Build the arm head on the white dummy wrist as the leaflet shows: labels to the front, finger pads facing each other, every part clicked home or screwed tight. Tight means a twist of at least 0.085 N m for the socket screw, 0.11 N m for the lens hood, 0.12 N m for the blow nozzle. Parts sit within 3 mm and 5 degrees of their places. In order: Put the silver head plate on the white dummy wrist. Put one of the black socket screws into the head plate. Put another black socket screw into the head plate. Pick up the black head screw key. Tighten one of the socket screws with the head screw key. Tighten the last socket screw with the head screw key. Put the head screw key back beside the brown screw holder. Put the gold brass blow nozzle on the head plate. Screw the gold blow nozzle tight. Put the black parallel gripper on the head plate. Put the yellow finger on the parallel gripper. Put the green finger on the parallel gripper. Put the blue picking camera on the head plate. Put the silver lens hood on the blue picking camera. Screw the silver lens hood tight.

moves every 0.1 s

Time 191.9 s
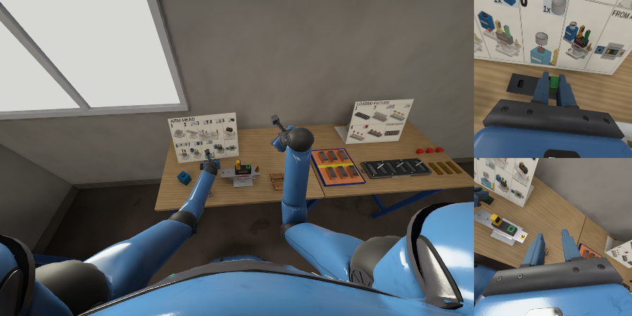C552 R546627376496571571568450554035e552647283 L463709406493565576600500509019e454641288

L501483500
L506474502
L514467504
L523462507
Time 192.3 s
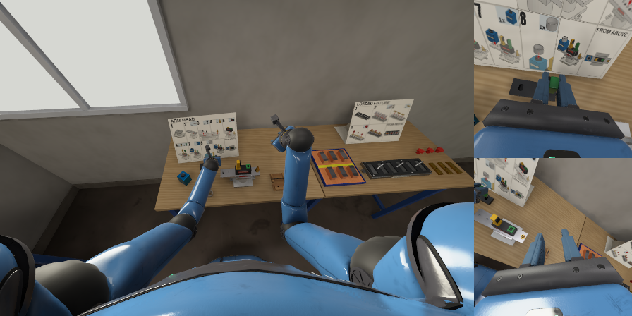C552 R546627376496571571568450554035e552647283 L465701406493565576600500509019e455642285

L530461509
L534461511
L534462511500501500500
L534461509
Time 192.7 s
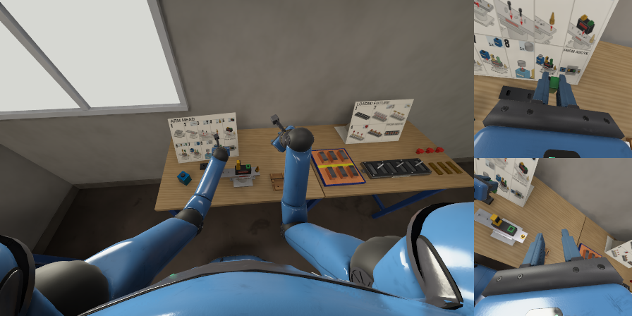C552 R546627376496571571568450554035e552647283 L480682411493565576600501508019e460639290

L535462506
L538466498
L540472488
L539482476
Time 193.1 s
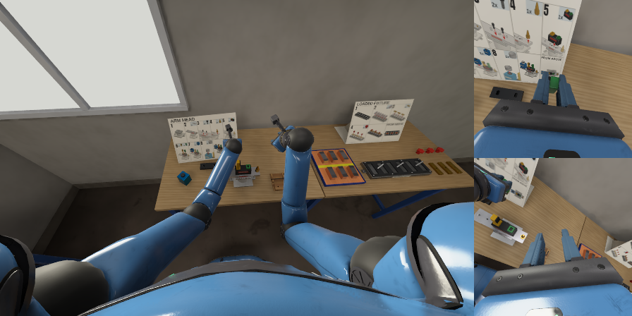C552 R546627376496571571568450554035e552647283 L496667410494565576600500508019e468636292

L537492466
L532501460
L528506458
L526510459
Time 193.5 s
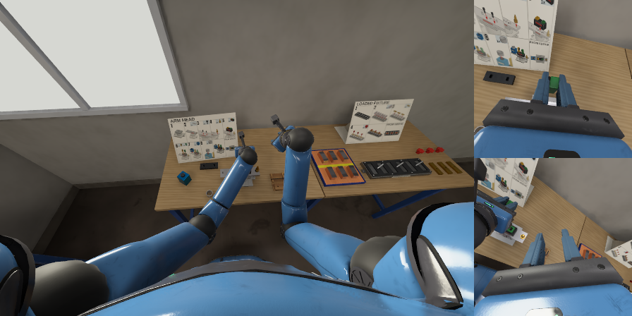C552 R546627376496571571568450554035e551647284 L511666393494564576600500508019e471641282

L523511463
L514513477499501500500
L505515492
L501512499
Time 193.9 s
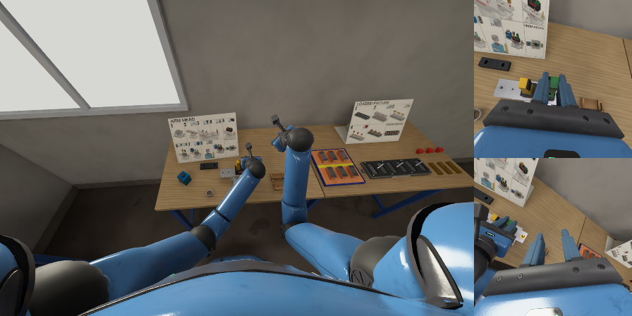C552 R546627377496571571568450554035e551647284 L517672383494565576600501507019e472643276

L500507500
hold
L500501500
hold
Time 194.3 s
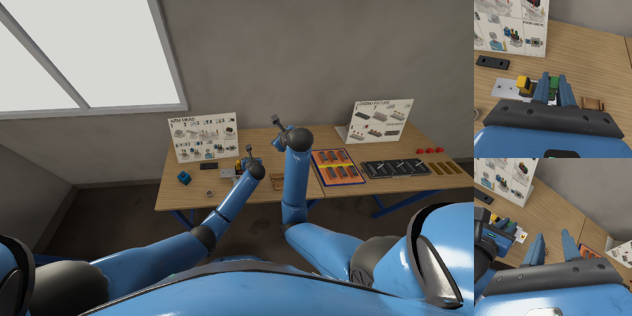C552 R546627376496571571568450554035e552647283 L517674383494565576600500507019e472643275

hold
hold
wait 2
L499500498501500499500
L499500497
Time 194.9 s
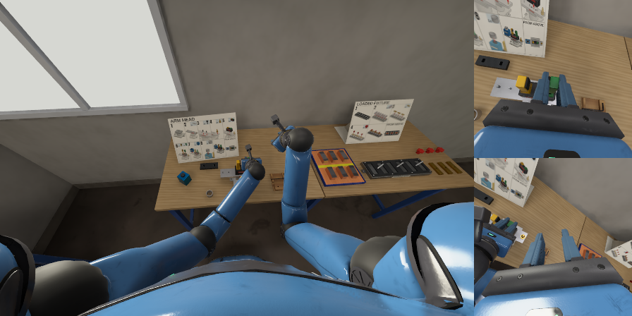C552 R546627376496571571568450554035e552647283 L517674382495565576600500507019e471644275

L499501497
L500501499501500500500
L500504500
L500507500
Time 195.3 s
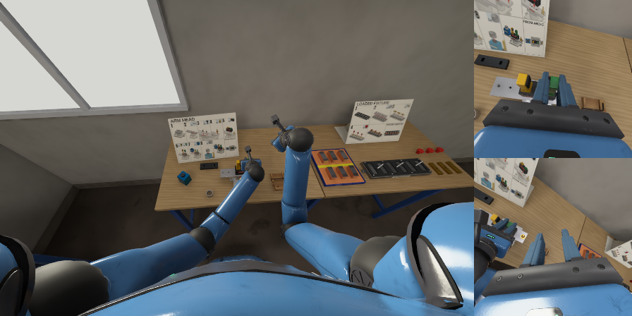C552 R546627376496571571568450554035e552647284 L517675382495564577600499507019e471644274

L499509500
L500511499
L499512500
hold
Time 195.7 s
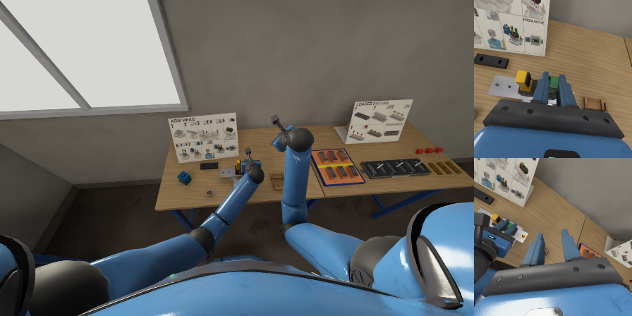C552 R546627377496571571568450554035e552647284 L517678383495563578600499507019e471644275

hold
hold
L500506500
L500508500
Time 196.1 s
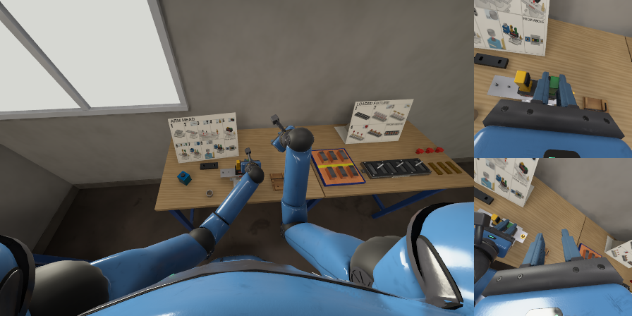C552 R546627377496571571568450554035e552647284 L517678382495564577600500507019e471644275

L500511500
L499514500
hold
hold
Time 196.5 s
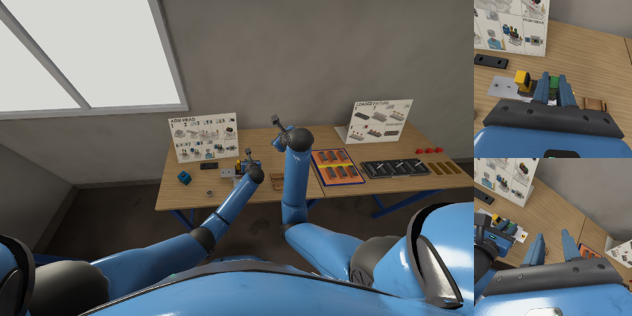C552 R546627377496570571568450554035e552647284 L517678383495563578600500507019e471644275

L499510500
L499506500
L500505500
hold
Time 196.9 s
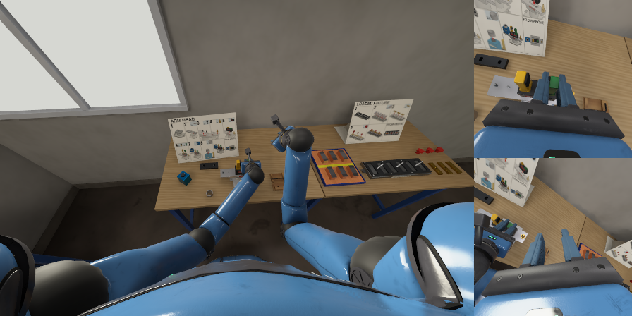C552 R546627377496571571568450554035e552647284 L517678382495563578600500507019e471644274

hold
L500501500
L500498500
L500497500
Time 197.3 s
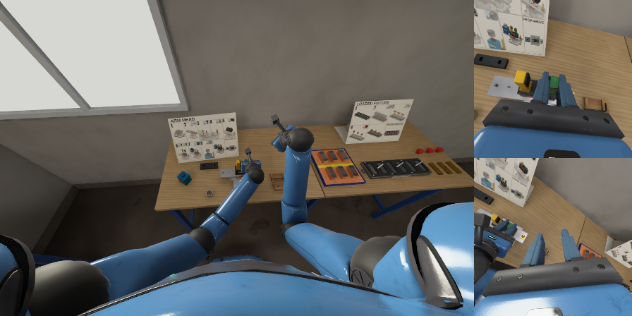C552 R546627376496571571568450554035e552647284 L517678382495563577600500507019e471644274

hold
hold
L500497500499500499513
hold
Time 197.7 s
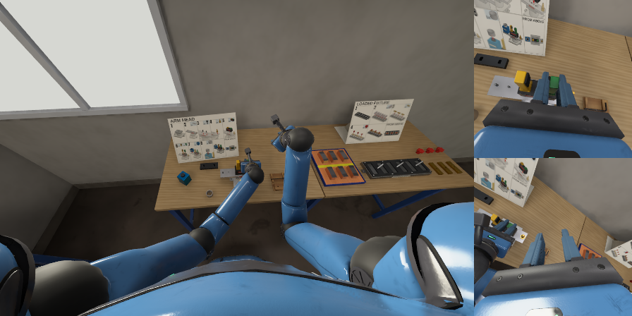C552 R546627376496571571568450554035e552647284 L517678382495564577600500507019e471644274

hold
hold
hold
hold
